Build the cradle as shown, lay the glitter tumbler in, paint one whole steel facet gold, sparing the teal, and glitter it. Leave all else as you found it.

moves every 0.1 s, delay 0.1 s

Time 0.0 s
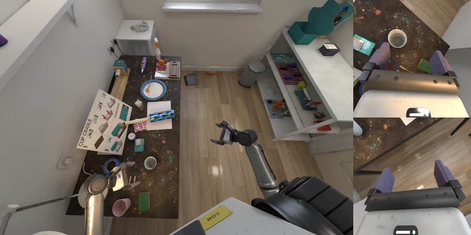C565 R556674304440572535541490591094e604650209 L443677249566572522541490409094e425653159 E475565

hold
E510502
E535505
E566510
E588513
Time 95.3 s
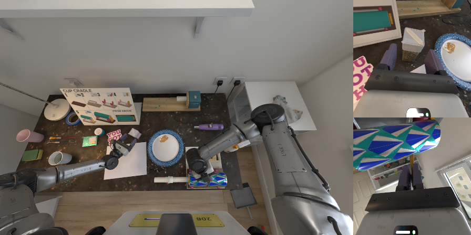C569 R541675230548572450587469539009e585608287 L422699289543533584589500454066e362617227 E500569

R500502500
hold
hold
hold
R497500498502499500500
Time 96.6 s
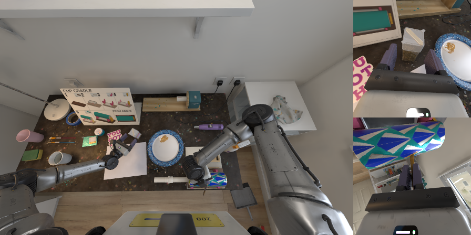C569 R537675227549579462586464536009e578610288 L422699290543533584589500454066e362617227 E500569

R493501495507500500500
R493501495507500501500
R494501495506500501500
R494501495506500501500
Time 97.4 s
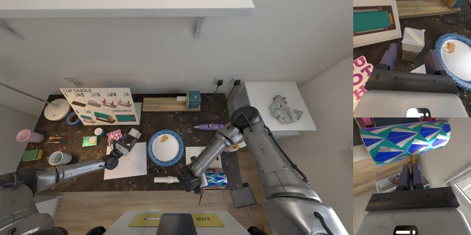C569 R532676224549584476586459529009e568614288 L422699289543533584589500454066e362617227 E500569

R501497500499500500500
R503495502497500500500
R505495503495500500500
R508497505492500500500
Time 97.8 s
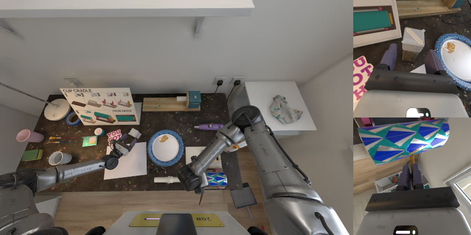C569 R533674224548583473586460531009e570612288 L422699289543533584589500454066e362617227 E500569

R511499508489500500500
R513500510487500499500
R513500510487500499500
R512500510487500500500
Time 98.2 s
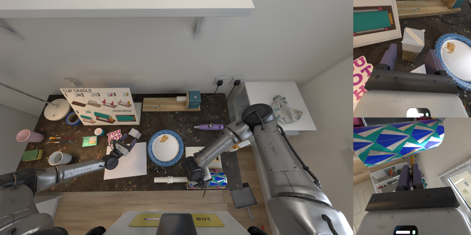C569 R538674228549577459586465537009e579609288 L422699290543533584589500454066e362617227 E500569

R512501510488500500500
R510502508490500500500
R508503504492500500500
R504504501
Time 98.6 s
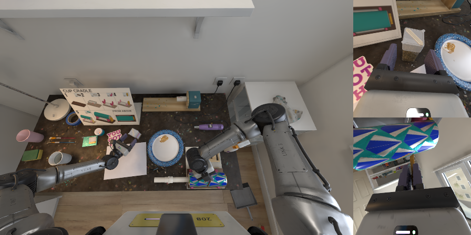C569 R542675231549570448586471542009e586607287 L422699289543533584589500454066e362617227 E500569

R501504500
R500503500
R500502500
hold
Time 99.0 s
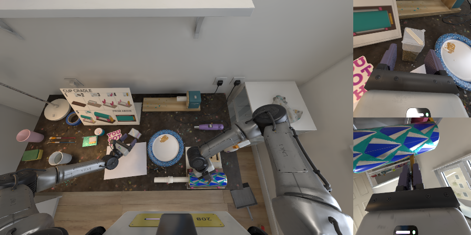C569 R543676231549569447586471542009e586607286 L422699290543533584589500454066e362616227 E500569

hold
hold
R498500497505499500500
R496500493509498500500
R494500492510499501500
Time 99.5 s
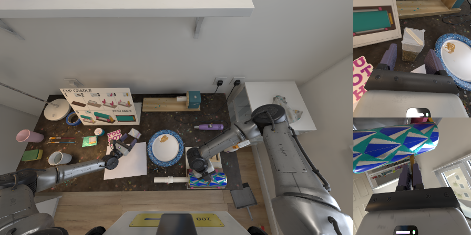C569 R542676230550572453585468542009e584608287 L422699290543533584589500454066e362617227 E500569

R493500493508500501500
R493500494508500501500
R493501495508500501500e487502503
R493501495507500501500
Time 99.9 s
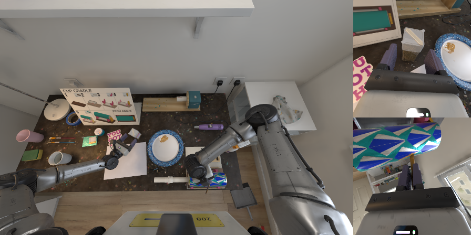C569 R540676228550577461585464539009e581609287 L422699290543533584589500454066e362617227 E500569

R493501495507501501500
R493501494507501501500
R493501494508500501500
R493501494507500501500
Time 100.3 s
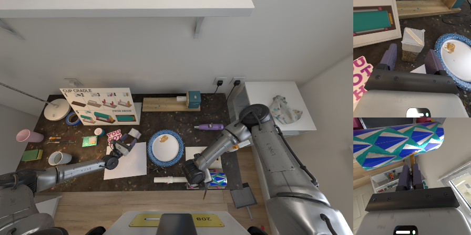C569 R537676226550581469585461534009e575610288 L422699289543533584589500454066e362617227 E500569

R493501494507500501500
R493502495507500501500
R493502495508500500500
R493502495508500500500
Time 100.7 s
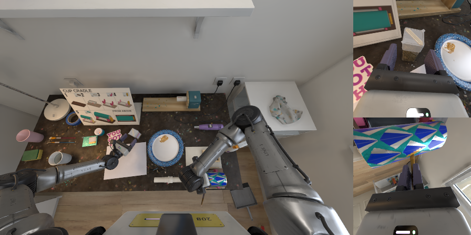C569 R534676224550584479585457529009e568614288 L422699290543533584589500454066e362617227 E500569

R493502495507500501500
R496501497
hold
R501499500
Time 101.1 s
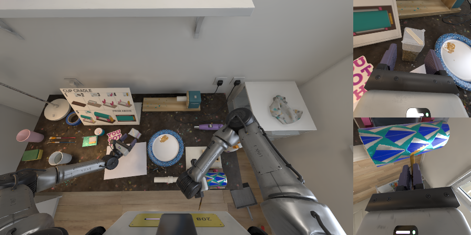C569 R533676222549586484586456526009e564616287 L422699289543533584589500454066e362617227 E500569

R501497500499500500500
R503496501497500500500
R504495503495500500500
R507496505493500500500
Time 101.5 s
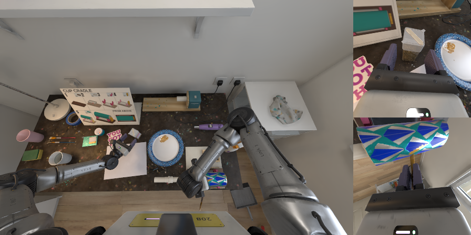C569 R533675222549585482586457528009e565615287 L422699289543533584589500454066e362616227 E500569

R509498507491500500500
R510499508489500499500
R510499508489500499500
R510499508489500500500
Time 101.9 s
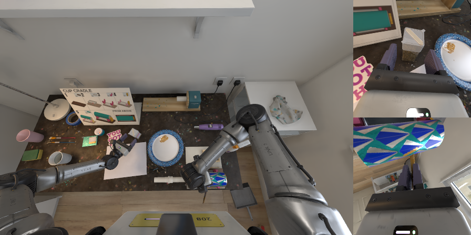C569 R537674226550581469585461534009e575610288 L422699290543533584589500454066e362616227 E500569

R510499508489500500500
R510500508490500500500
R509501508490500500500
R508502506491500500500
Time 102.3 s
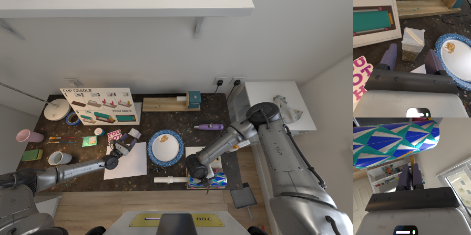C569 R541674229549576457586467540009e582607288 L422699289543533584589500454066e362617227 E500569

R507503505493500500500e515503493
R504504502496500500500e512508491
R502504500e508509492
R500503500e503506496
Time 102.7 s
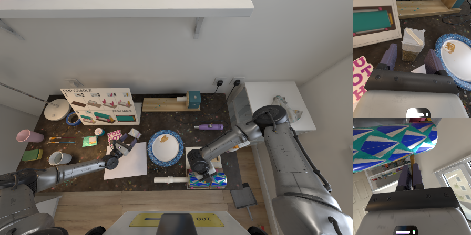C569 R543675230549572452586469542009e587608286 L422699289543533584589500454066e362617227 E500569

R500502500
hold
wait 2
R498501498503500500500
R495500496506500500500
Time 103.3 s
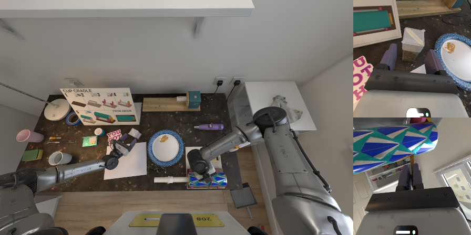C569 R543676230550572452585469542009e587610285 L422699289543533584589500454066e362617227 E500569

R494500495507500501500
R494500494507500501500
R494500495507500501500
R494501495506500501500
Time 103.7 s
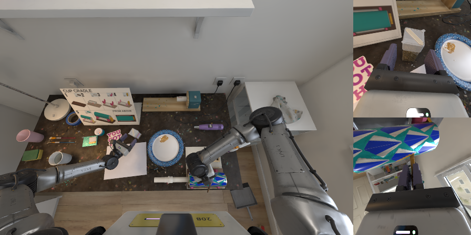C569 R542676228550576459585465539009e584611285 L422699290543533584589500454066e362617227 E500569

hold
R498501498
hold
R499501499500500501500
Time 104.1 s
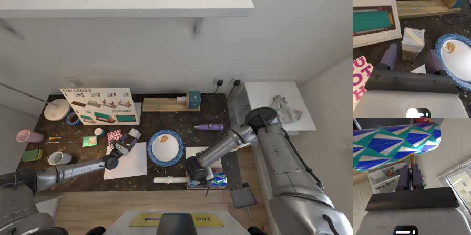C569 R540676227550579463585463537009e582612286 L422699290543533584589500454066e362617227 E500569

hold
hold
R497501497504500500500
R495501495507500500500
R493501493508500501500
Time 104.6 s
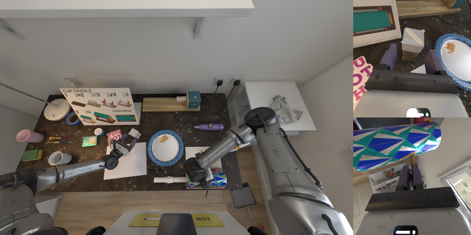C569 R539676226550580467585461535009e579613286 L422699290543533584589500454066e362617227 E500569

R493501494508500501500
R493501494508500501500
R493501495507500501500
R495501497505500501500
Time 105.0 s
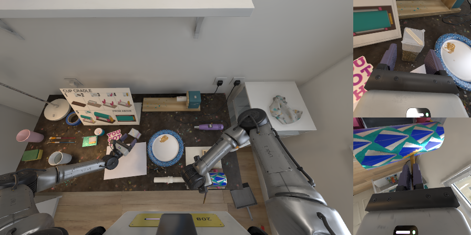C569 R537676224549584476585458531009e574616286 L422699289543533584589500454066e362617227 E500569

hold
hold
hold
R498501498503500500500
R495502496505500500500
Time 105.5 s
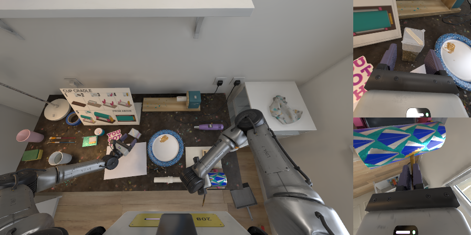C569 R536676224549584478586458530009e573616285 L422699289543533584589500454066e362617227 E500569

R493502495507500500500
R493502495508500501500
R493502495508500501500
R493502495507500501500
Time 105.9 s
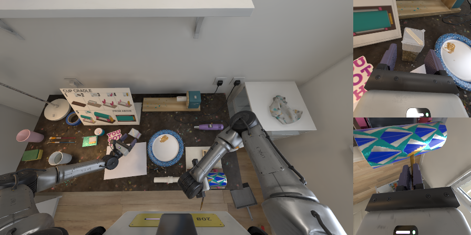C569 R534676222550586486585455526009e568619285 L422699290543533584589500454066e362617227 E500569

R496502497
R498501498502500501500
R501499500500500501500
R501498500499500500500
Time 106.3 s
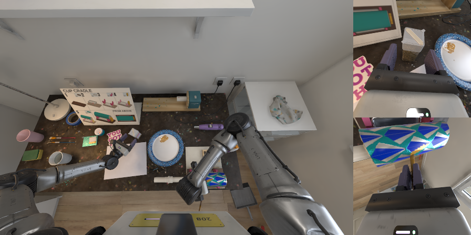C569 R532677221549587492586454523009e564621284 L422699290543533584589500454066e362617227 E500569

R501498500
R500499500499500500500
hold
hold
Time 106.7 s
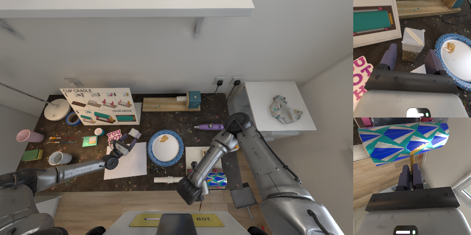C569 R533676221549587491586454523009e565621284 L422699289543533584589500454066e362617227 E500569

R501498500
R500496500
R498493503501498501500
R495491508501496503500
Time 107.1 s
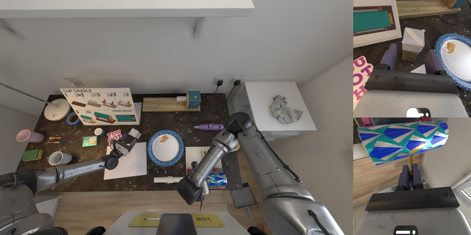C569 R533675221549587491586454524009e564620285 L422699289543533584589500454066e362617227 E500569

R490491515502492507500
R487493521503489510500
R485496526505487511500
R484498528506487512500
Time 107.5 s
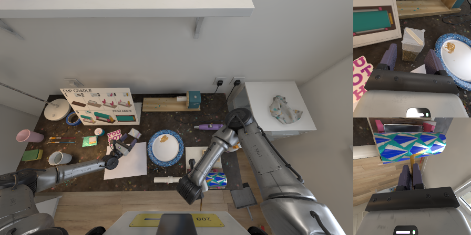C569 R528672227540592499587463533009e563613289 L422699289543533584589500454066e362617227 E500569

R485500529507487513500
R485502530507488514500
R485503531508488514500
R485502531508488513500e512483505
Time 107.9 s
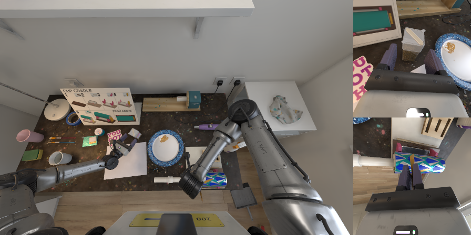C569 R522672240521597514586475545009e565604293 L422699289543533584589500454066e362617227 E500569

R486502530508488513500e521492500
R485502530508488513500e527497498
R485502530508488514500e531501494
R485501530508488514500e531499494
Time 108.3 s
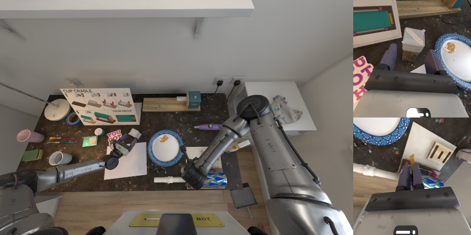C569 R516673252499596527580485558009e574602292 L422699289543533584589500454066e362617227 E500569

R485501529508488514500e533503491
R485501529508488513500e530501492
R485501529508488513500e527501491
R485501530508487514500e528503488
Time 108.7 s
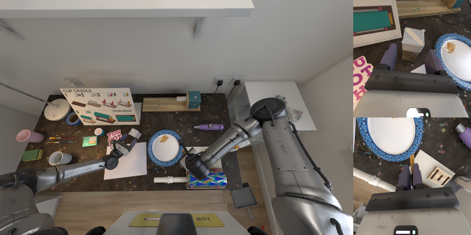C569 R510673263479592534573491568009e583602290 L422699289543533584589500454066e362617227 E500569

R485501528508487514500e525503489
R485503527507487513500
R483512524505487511500
R483521520503486509500
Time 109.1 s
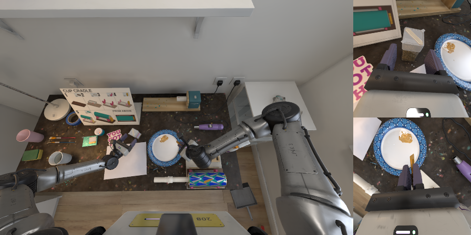C569 R503675276453580538558496581009e592602286 L422699289543533584589500454066e362617227 E500569

R482531514502484508500
R481537512500482506500
R480540510500482505500
R480540510500482504500
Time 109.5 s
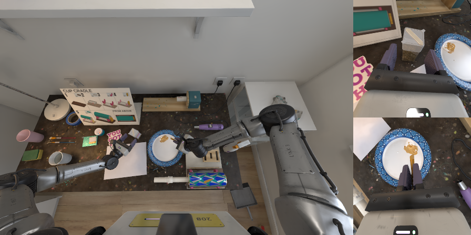C569 R496686282439574528541498591009e590606286 L422699289543533584589500454066e362617227 E500569

R481541509500482504500
R482540510499482504500
R484535509499485504500
R488529507500489503500
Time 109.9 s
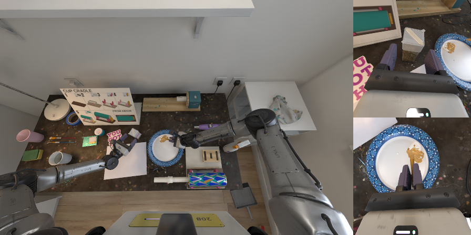C569 R487704286429570509513501599009e579617284 L422699289543533584589500455066e362617227 E500569

R493521503500494502500
R498514501500497500500
R500510500
R500508501
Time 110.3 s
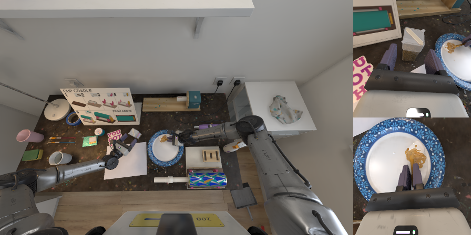C569 R485712287427568503505501600009e576622281 L422699289543533584589500454066e362617227 E500569

R500506500
R500504500
hold
hold
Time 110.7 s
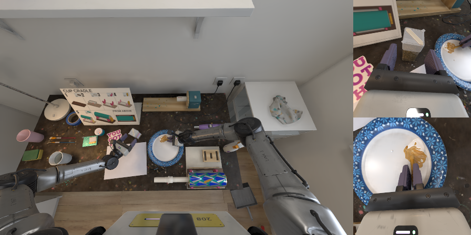C569 R485714288427568503504501600009e575624280 L422699289543533584589500454066e362617227 E500569

R500500500
hold
R500500500500500500510
hold
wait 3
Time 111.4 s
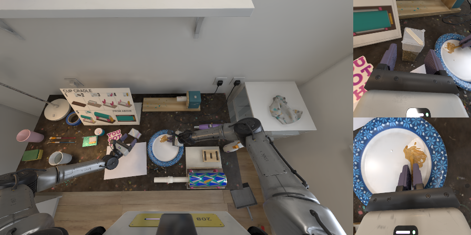C569 R485715288427568503505501600012e575624280 L422699289543533584589500454066e362617227 E500569

hold
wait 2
R500498500 L501503502
R500495500 L502507505
R500490501 L505512509
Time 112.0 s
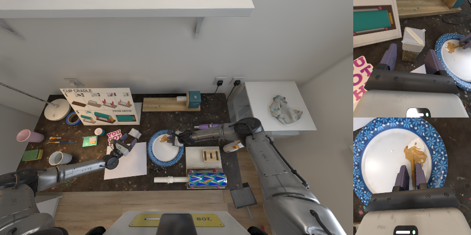C569 R484714287427568503505501600019e575624280 L422700290543533584589500454066e362617228 E500569

R501485501 L507516512
R500478500 L508515514500499500500
R501471500 L508512514
R502462500500501501500 L507509514
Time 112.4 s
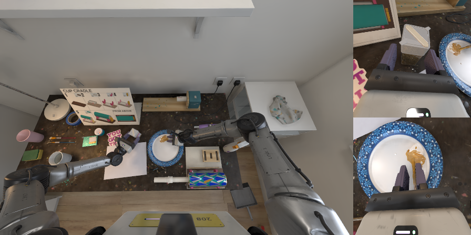C569 R485705287427568503505501600019e577616285 L425706296542533584589500455066e368623231 E500569

R505456501500502502481 L506506513
R512454501500504503500 L505504510
R518454501501506504500 L503502506
R522455501501507505500
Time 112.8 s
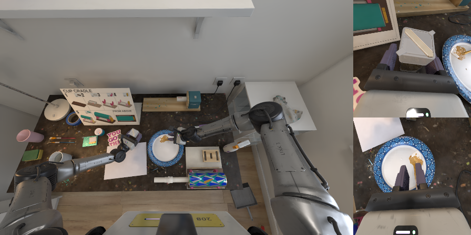C569 R488689288425566506509501600019e582606288 L427708300542533584589500455066e370625233 E500569

R523455501501508506500 L501500501500500500460
R522457502501508506500e542485485 L500500500500500500460
R521459501502507506500 L500500500500500500460
R516469501501505504500 L500500500500500500460
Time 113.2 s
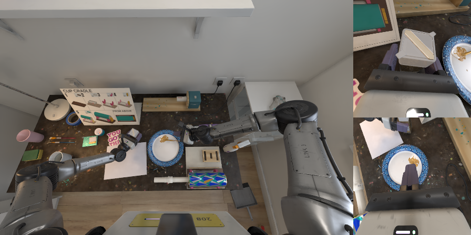C569 R497671289422560516520500598000e599597285 L427708300542533584589500455057e371626234 E500569

R511480501501503503500 L500500500500500500460
R505491501 L500500500500500500460
R501497500500501501500 L500500500500500500490
R500500500 L500500500500500500490
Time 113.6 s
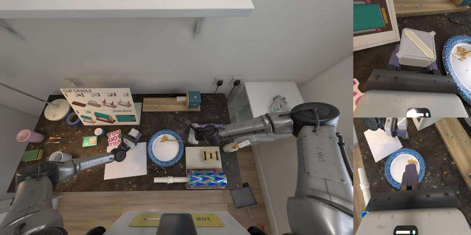C569 R501663289420557520524500597000e607593281 L427708300542533584589500455044e371626234 E500569

L500500500500500500490
hold
hold
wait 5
L500497500
